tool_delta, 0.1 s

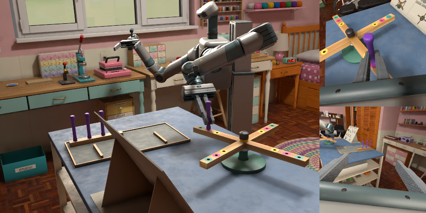R -245 256 2204, -16 10 -98, -98 5 17, 128. L 168 418 1157, 18 57 -80, -97 0 -22, 13. Base. Camera 548, -1 29 96, 100 4 0

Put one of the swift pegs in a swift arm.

R500500500500500500500 L499499501500500500487 B500500500
